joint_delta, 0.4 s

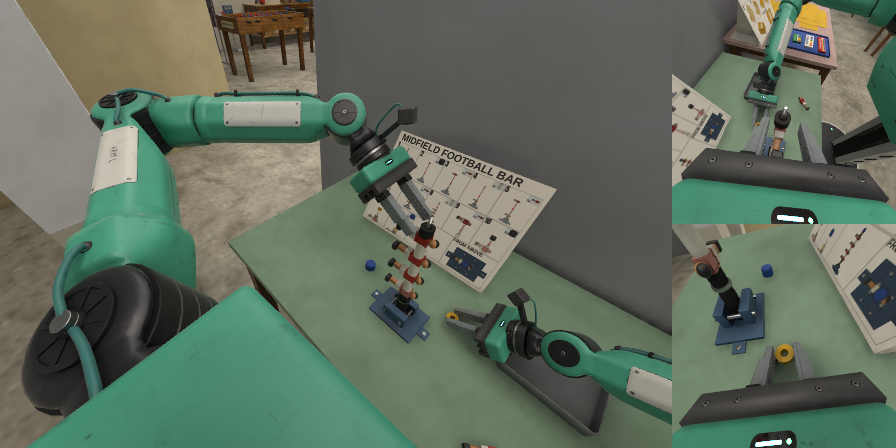R joints 86 31 -121 105 117 -7 136, 519 36 23, 7 81 -58, 100 -9 1, 27. L joints 108 70 -101 124 138 -53 128, 449 168 306, -3 -80 -59, -100 4 1, 43. Torso joints 530. Base. Camera 116 56 606, 54 48 -69, 66 -75 0

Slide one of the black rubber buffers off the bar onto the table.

R498499499499499501500496 L494476500509485530523500 B500500500
